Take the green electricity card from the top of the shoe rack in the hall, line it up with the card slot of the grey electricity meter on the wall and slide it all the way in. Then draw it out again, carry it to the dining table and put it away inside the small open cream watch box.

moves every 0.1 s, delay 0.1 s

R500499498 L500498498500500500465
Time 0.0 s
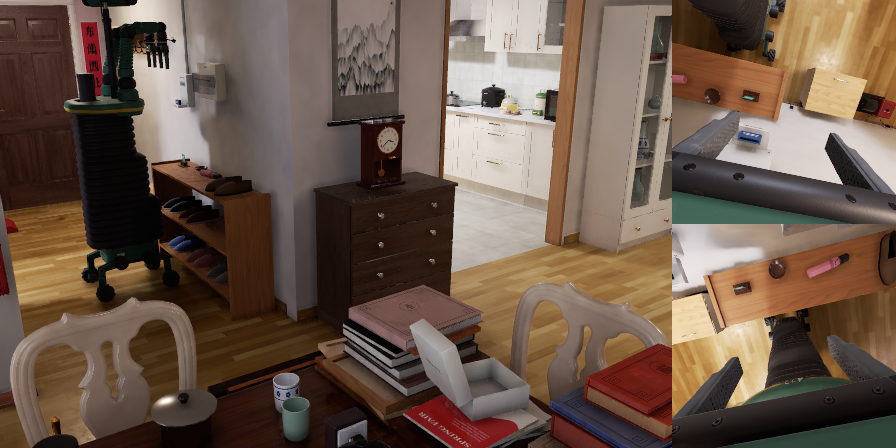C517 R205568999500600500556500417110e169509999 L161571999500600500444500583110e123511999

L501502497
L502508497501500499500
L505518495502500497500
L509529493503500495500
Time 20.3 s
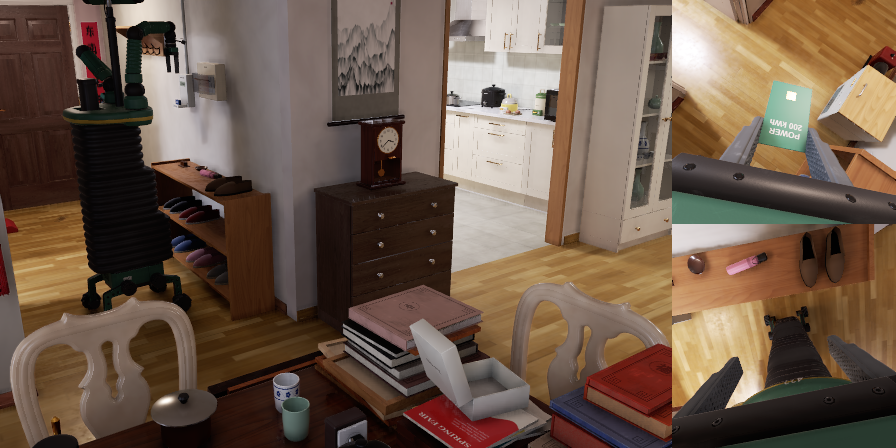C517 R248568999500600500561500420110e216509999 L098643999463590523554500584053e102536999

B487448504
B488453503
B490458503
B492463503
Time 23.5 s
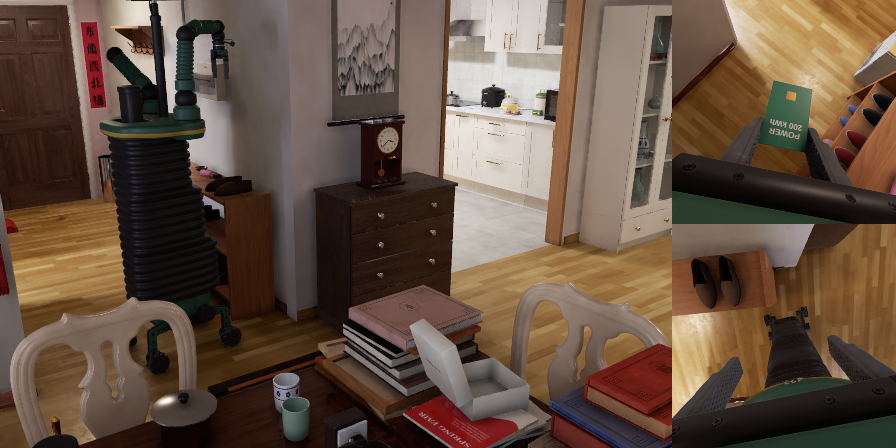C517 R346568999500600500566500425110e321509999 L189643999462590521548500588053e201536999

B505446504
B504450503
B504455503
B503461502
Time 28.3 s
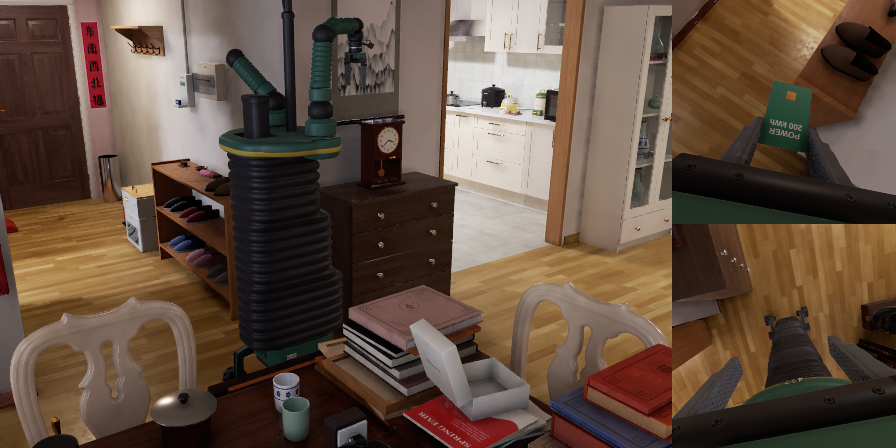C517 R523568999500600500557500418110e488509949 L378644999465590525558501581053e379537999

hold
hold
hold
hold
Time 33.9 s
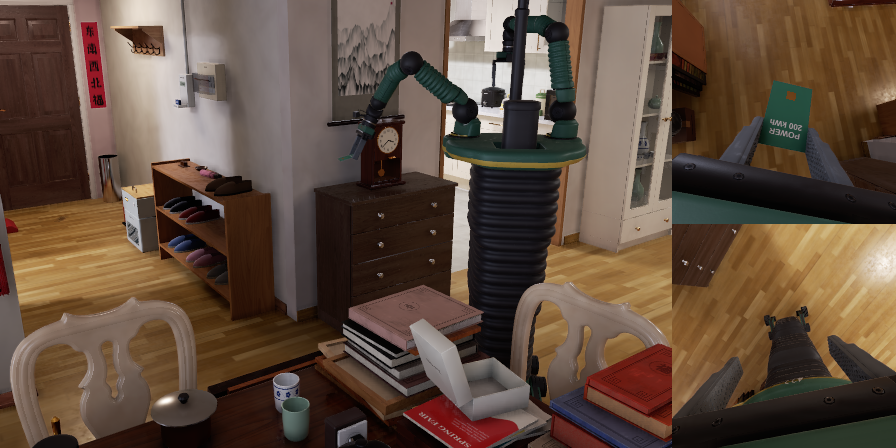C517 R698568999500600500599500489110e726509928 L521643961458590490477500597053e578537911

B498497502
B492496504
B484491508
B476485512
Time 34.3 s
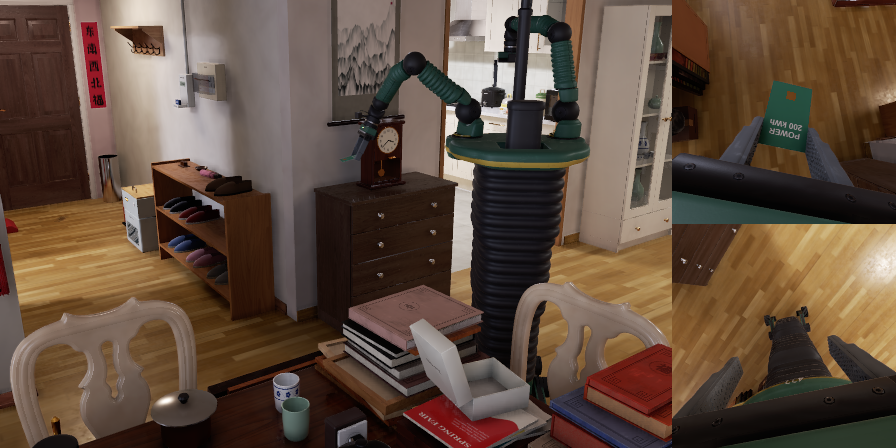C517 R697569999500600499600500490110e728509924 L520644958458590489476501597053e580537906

B469480515
B463476518
B457473521
B452470524
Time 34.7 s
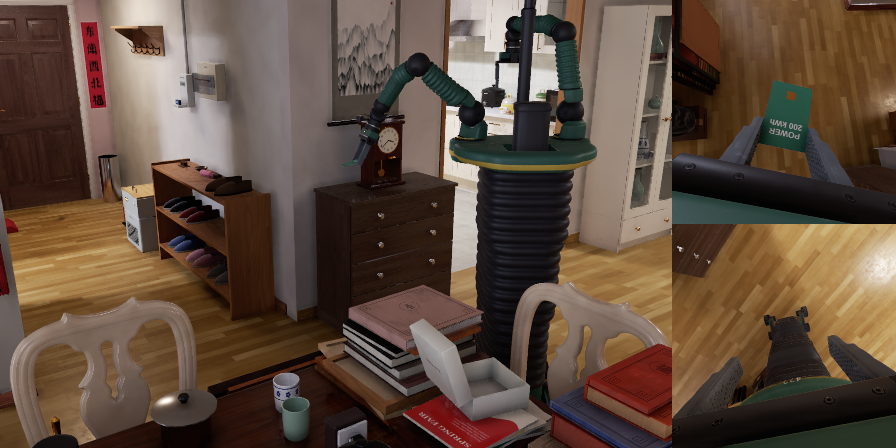C517 R700568982500600500600500495110e737509909 L526644933459590487471501596053e590535883

B448468526
B445467528
B444466528
B444465528
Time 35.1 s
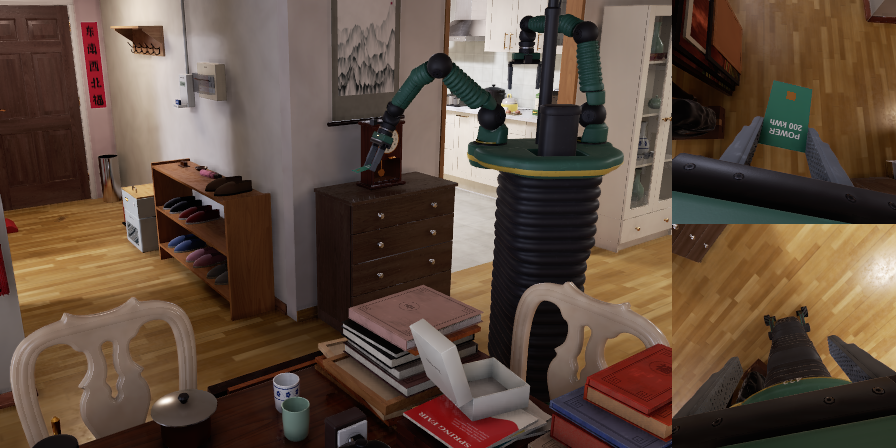C517 R707568958500600500600500504110e748509888 L537643894460590483463501593053e605536849

B444465529
B445465528
B448467526
B452470524
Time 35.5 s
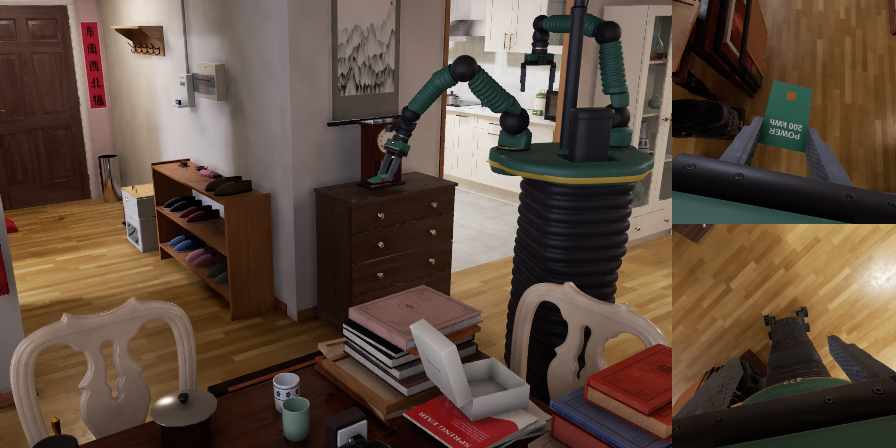C517 R715568933500600500599500512110e763509868 L552643855462590480455500589053e623536817

B457473522
B462476519
B468481516
B475486512
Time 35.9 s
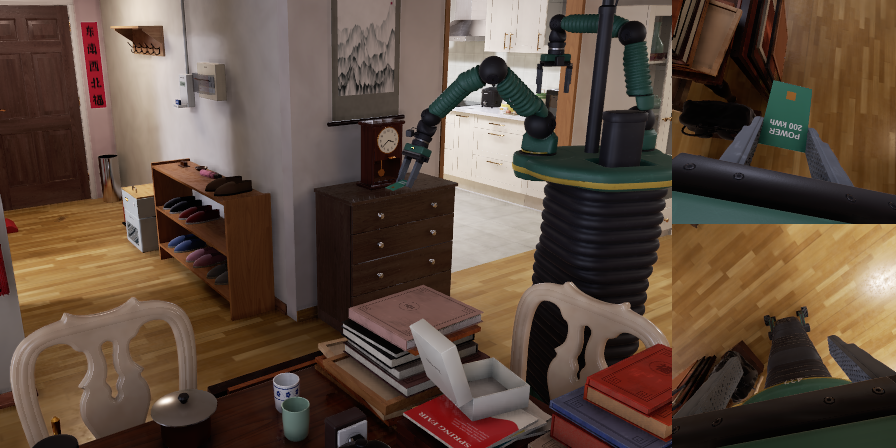C517 R724568915500600500598500519110e774509854 L566643826463590478449500586053e637537795

B483490509
B491494505
B496498502
B494501503
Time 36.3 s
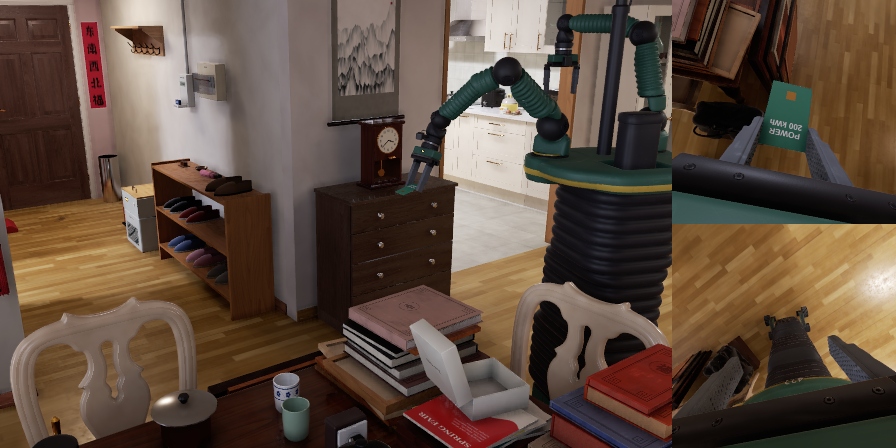C517 R727568908500600500598500521110e777509850 L571643816463590477447500585053e641537788

B486503506
B477504510
B469505514
B462506517
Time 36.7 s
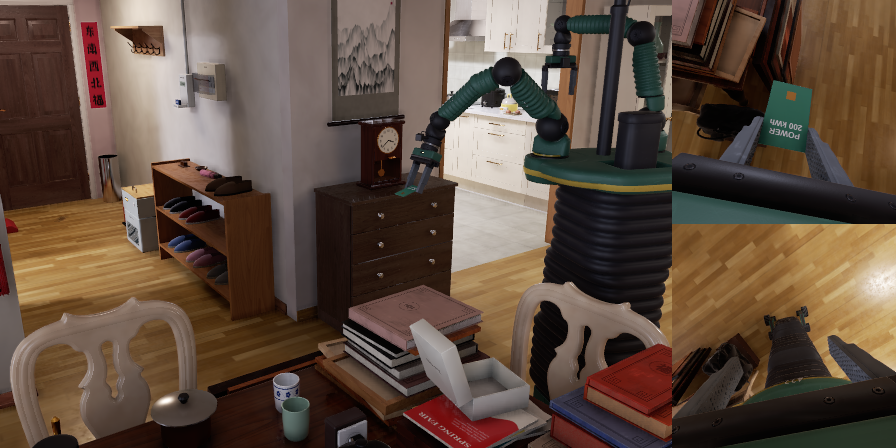C517 R724569904500600499597500523110e776509842 L570644807464590475445501583053e643537775

B455508520
B448508523
B443509525
B440509527
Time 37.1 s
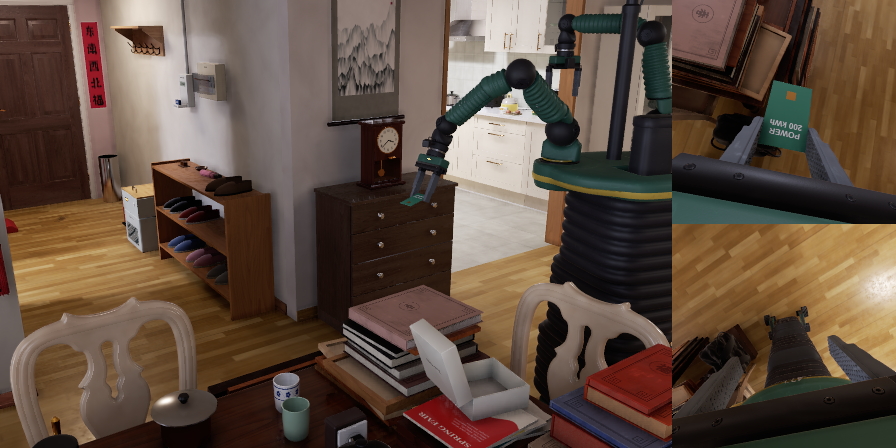C517 R720568878500600500595500530110e776509821 L573644772466590474440500580053e647536745

B437510529
B434510530
B433510530
B433510530
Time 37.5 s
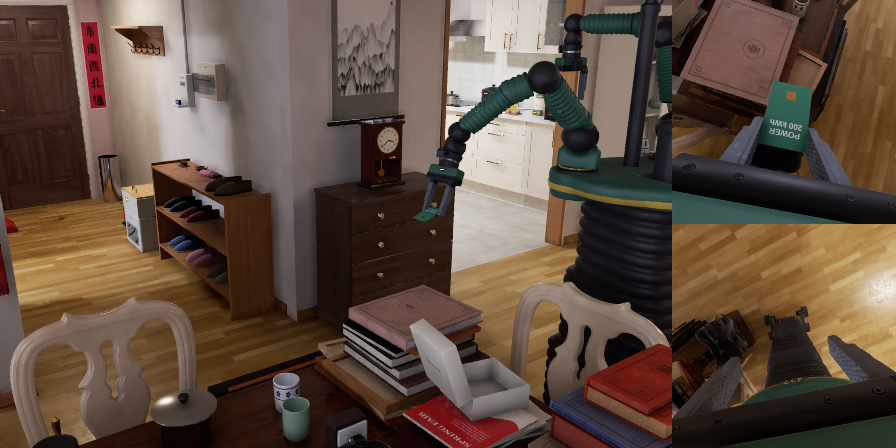C517 R716568847500600500592500538110e778509794 L580644728468590471433501574053e657536707

B433510530
B435510529
B438509528
B442509526
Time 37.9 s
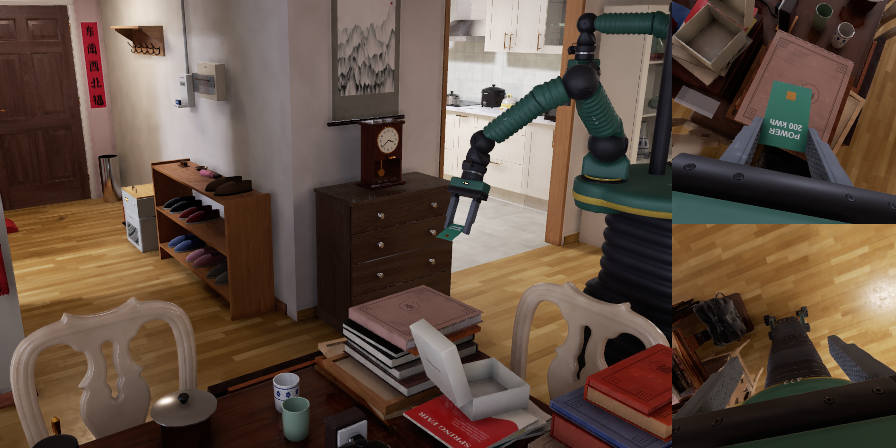C517 R716568814500600500588500547110e782509768 L591643682471590468426500567053e670536671

B446509524
B452508522
B458506519
B465505516
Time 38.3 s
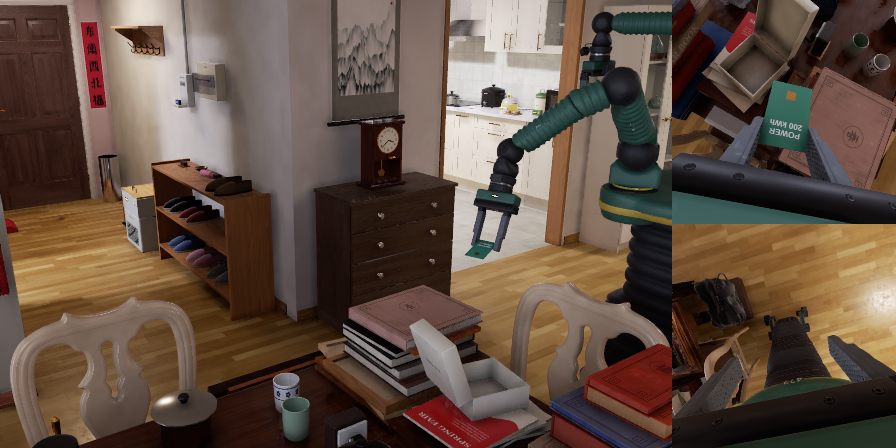C517 R719568788500600500585500553110e787509749 L603643648473590466421500562053e681536643

B473505513
B481504509
B489502505
hold
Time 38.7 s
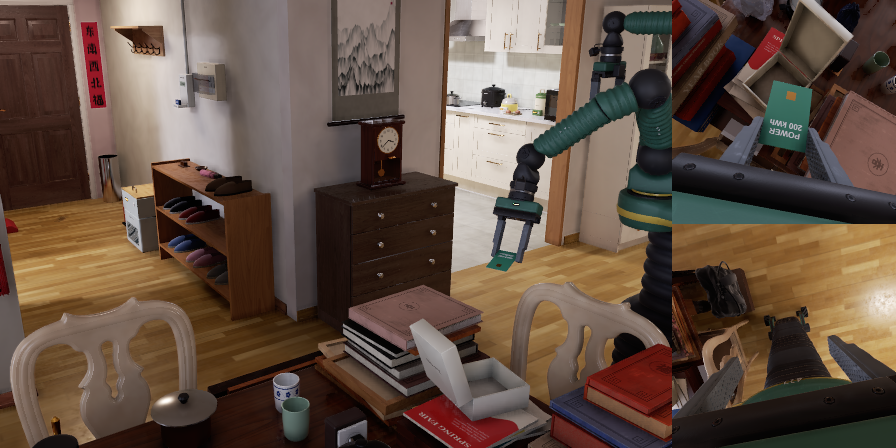C517 R721568775500600500583500556110e789509740 L610643631475590465419500559053e687536632

hold
hold
hold
hold
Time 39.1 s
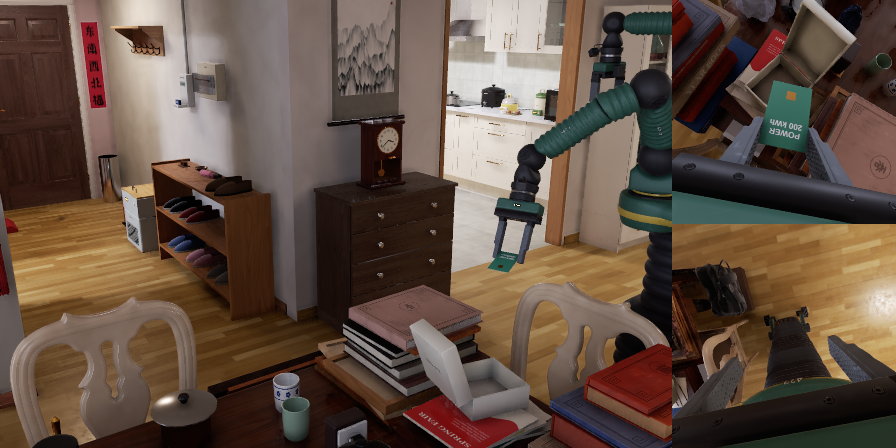C517 R720569777500600500583500556110e789509741 L610643632475590465419501559053e687536632

hold
hold
hold
hold
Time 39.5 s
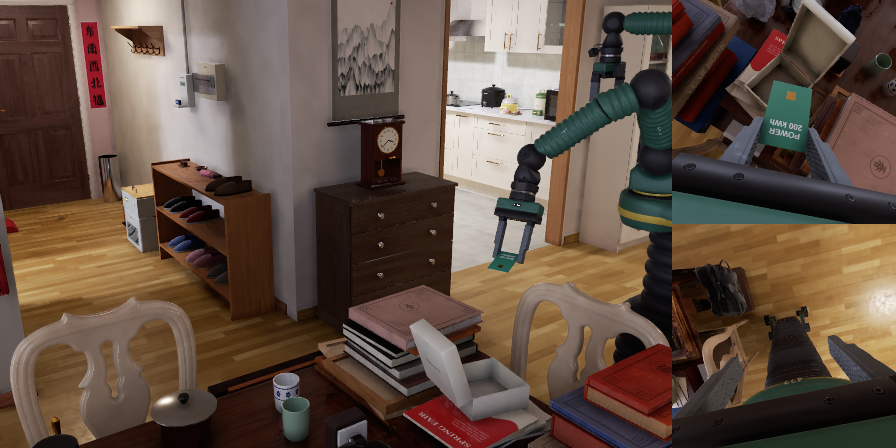C517 R720568776500600500583500556110e789509741 L610643632475590465419500559053e686536632

hold
L500502497500501500500
L498508491500503500500e496503500
L495516484500505501500e493507498
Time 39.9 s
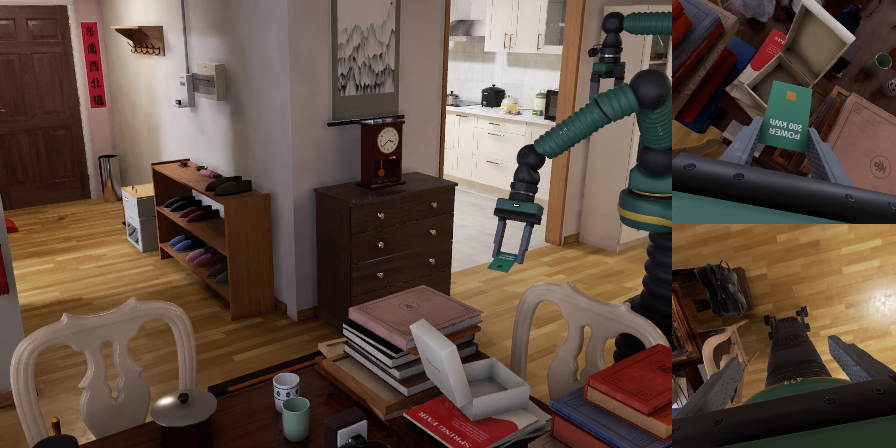C517 R720568777500600500583500556110e789509741 L609645631475590465420501560053e686537632

L492523478500507501500e492514492
L489530473500509501500e490518492
L487534469500510501500e489524489
L487535468500510501500e492530484
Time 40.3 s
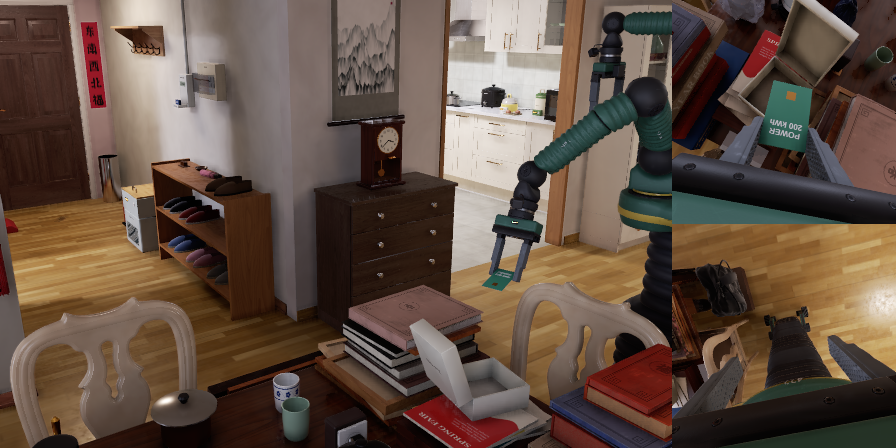C517 R720568776500600500583500556110e789509741 L605656621471590468427500568053e682545629

L488536468500510501500e494534481
L489536470500510501500e494536483
L490535473500508501500e494536486
L492535477499505501500e493536490
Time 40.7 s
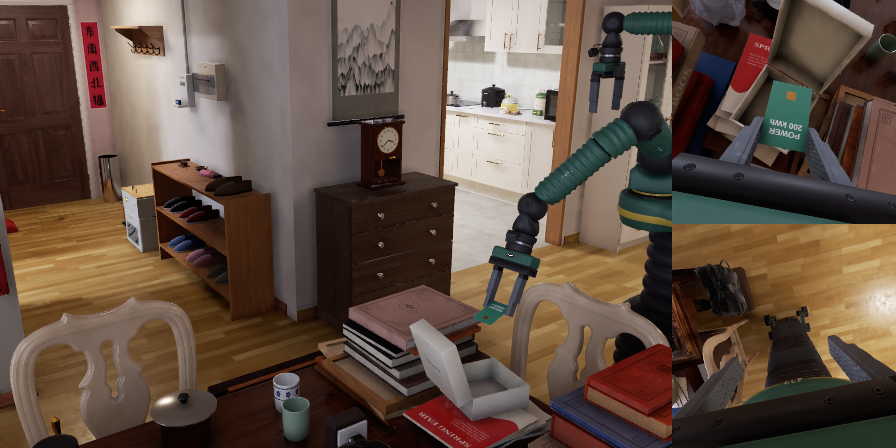C517 R720568776500600500583500556110e789509741 L599673608467590473438500578053e679560622

L493535480e492536493
L494534483e491536496
L495531486
L497523490
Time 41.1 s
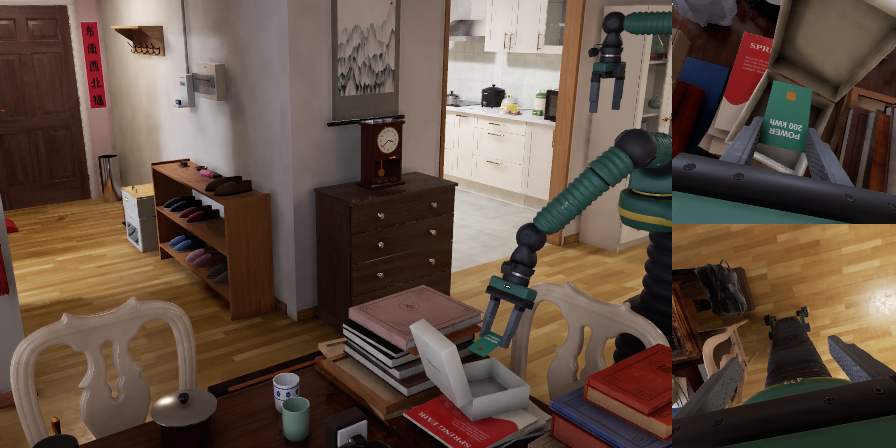C517 R720568776500600500583500556110e789509741 L595689599466590474440500580053e675574620

L499514494
L501506498
L502500500
hold
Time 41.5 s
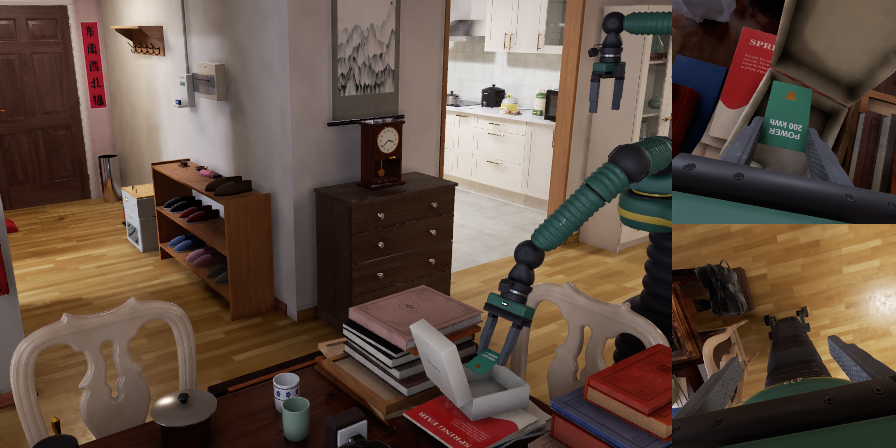C517 R720568776500600500583500556110e789509741 L594695597465590474440500580053e674578620

hold
hold
hold
L501504500
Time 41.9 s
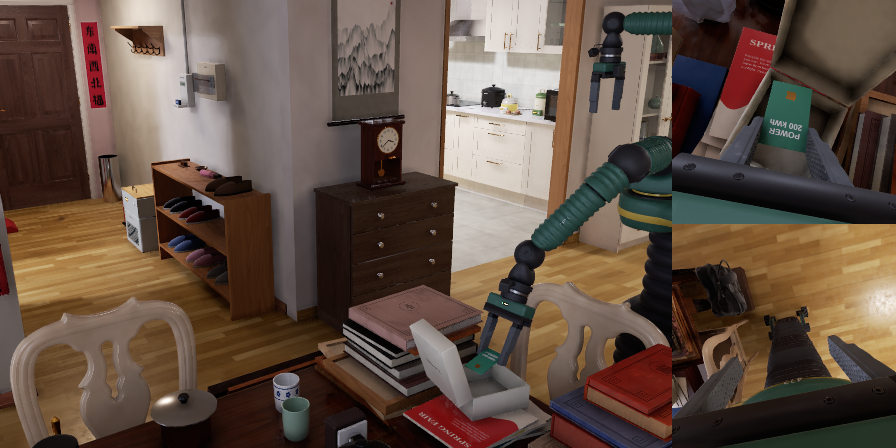C517 R720568776500600500583500556110e789509741 L594694597465590473440500580053e674578620

L501510501
L501518502
L501525502501499501500e496525501
L501528501e497529502
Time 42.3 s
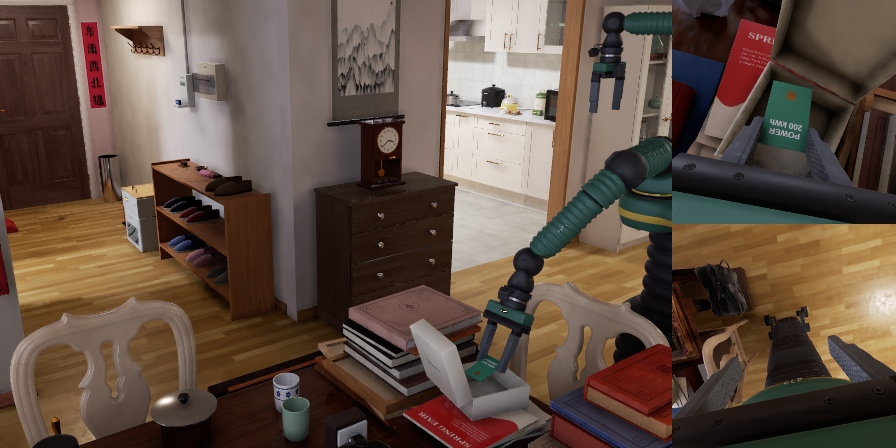C517 R720568776500600500583500556110e789509741 L594703597465590474439500580053e673585621

L501527500e495527505
L501525501e496525506
L501521501
L501515501
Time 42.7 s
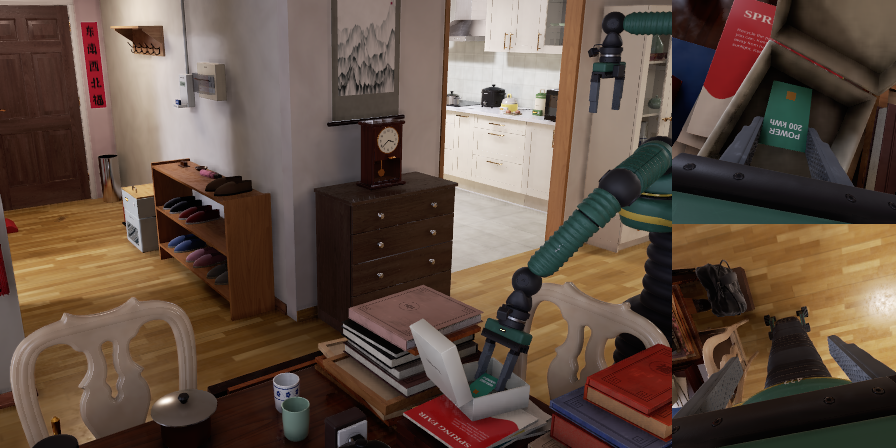C517 R720568776500600500583500556110e789509741 L594715598465590474439499579053e671595623

L502509500
L502505500
L502504501
hold
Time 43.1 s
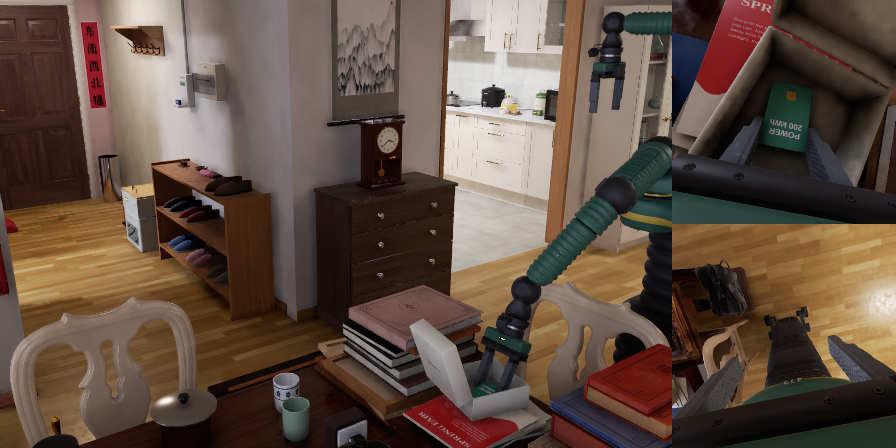C517 R720568776500600500583500556110e789509741 L594718598465590474439499579053e670599624

L501499500
hold
L502499501
hold
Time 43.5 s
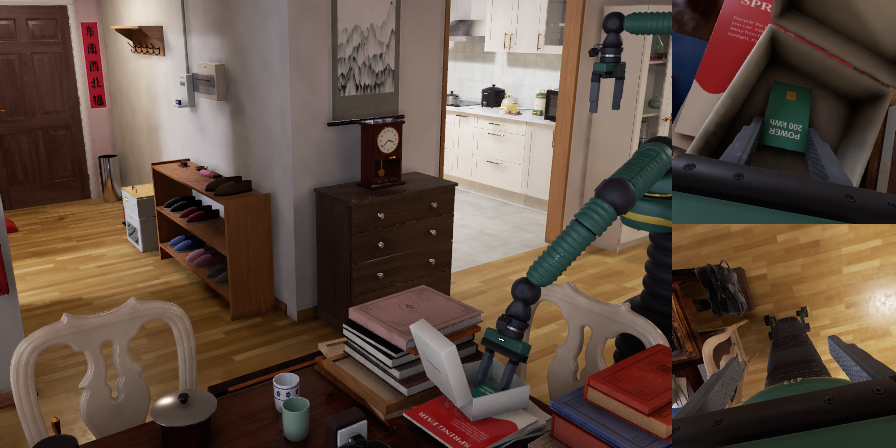C517 R720568776500600500583500556110e789509741 L594719597465590474439499579053e670599624

hold
L502499501500500500519
hold
hold
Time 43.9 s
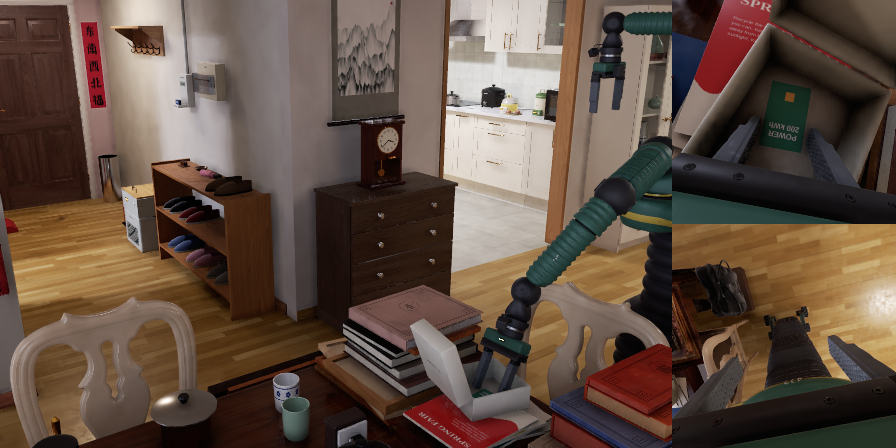C517 R720568776500600500583500556110e789509741 L594719598465590473439500579072e670599624

hold
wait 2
L502498500
L502493500
L501487500
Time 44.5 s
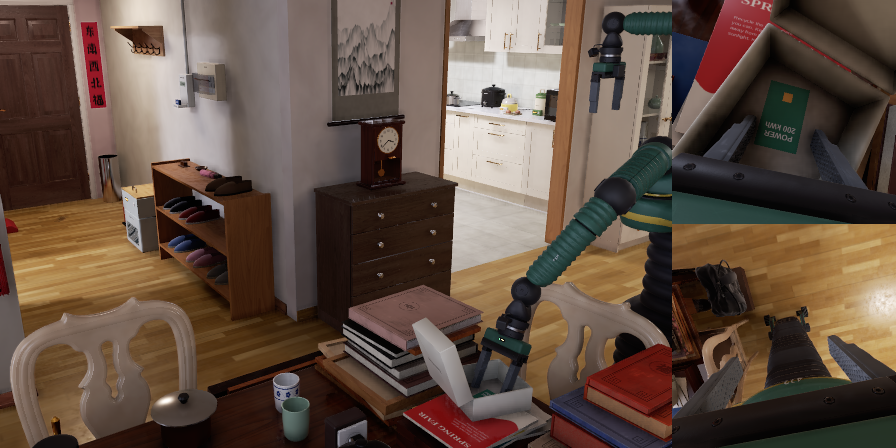C517 R720568776500600500583500556110e789509741 L594718598465590474439500579072e670598624

L501478500e502485495
L502471501e505478493
L503467501e506474493
L504467502e506476493
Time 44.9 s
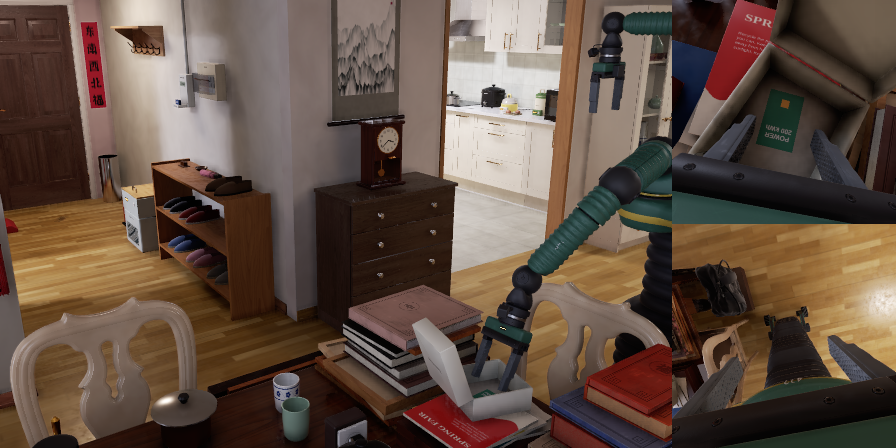C517 R720568776500600500583500556110e789510741 L594707598465590474439499579072e672589621

L507467502
L510466504
L517462507
L521459509
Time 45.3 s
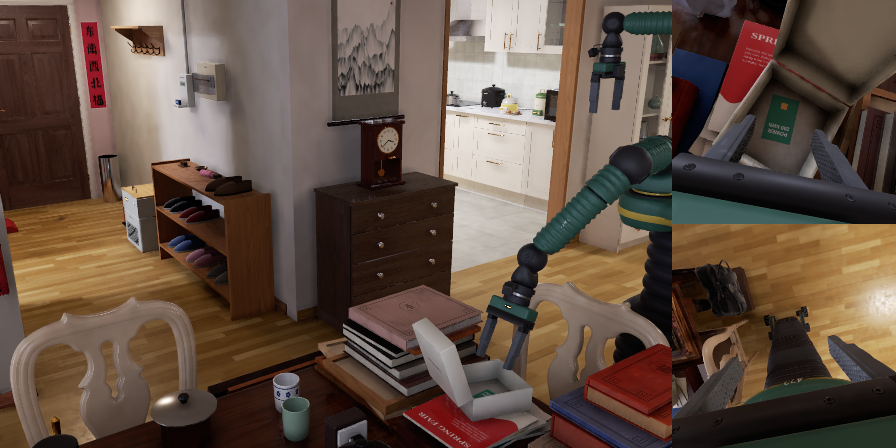C517 R720568776500600500583500556110e789509741 L598693599464590473439499579072e676574619

L522462509e508456507
L520467509e502459514
L515476506e502470512
L509485504e502484506
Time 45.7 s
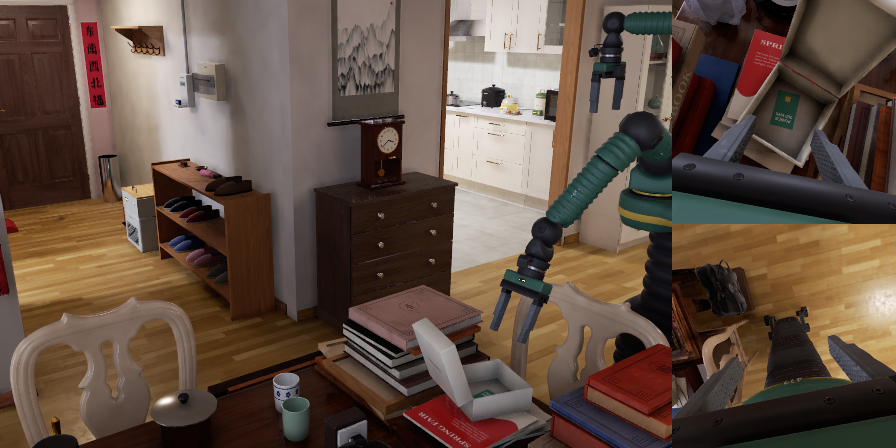C517 R720568776500600500583500556110e789509741 L606679602464590473439499579072e680557622

L505493502
hold
hold
hold
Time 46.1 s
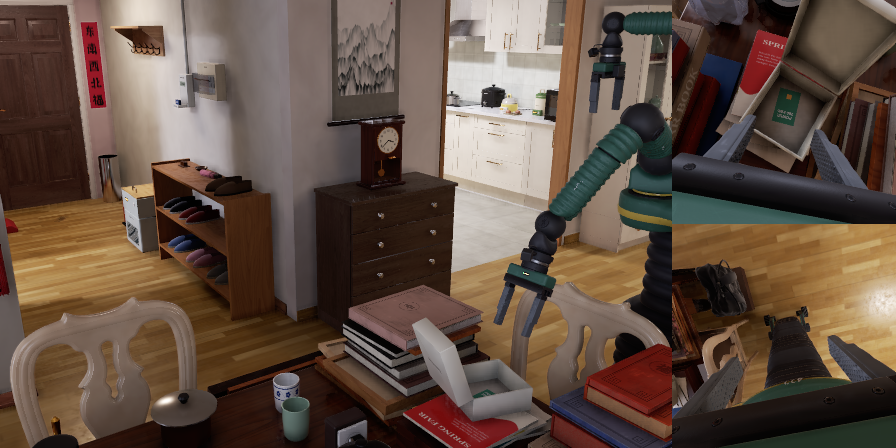C517 R720568776500600500583500556110e789509741 L607678603465590474439499579072e680555623

hold
hold
hold
hold
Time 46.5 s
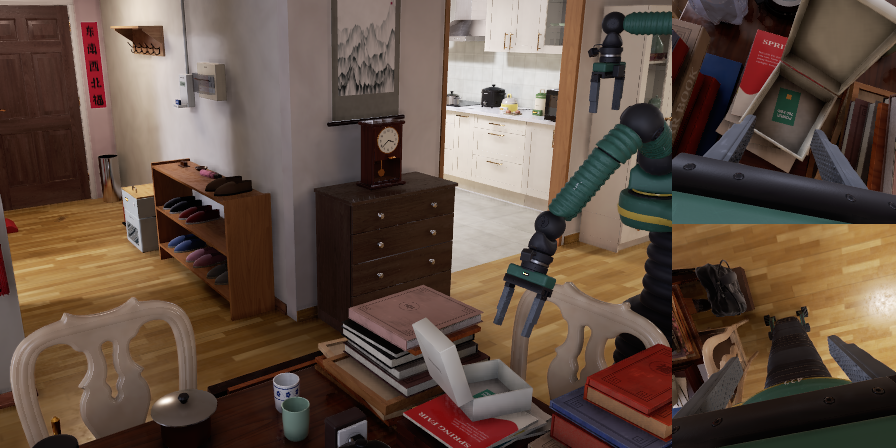C517 R720568776500600500583500556110e789509741 L607678603465590474439499579072e680555623

hold
hold
hold
hold
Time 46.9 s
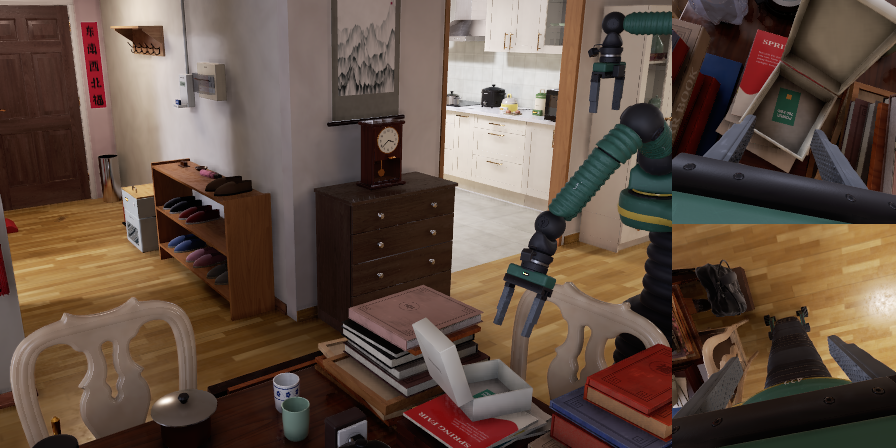C517 R720568776500600500583500556110e789509741 L607678603465590474439499579072e680555623

done
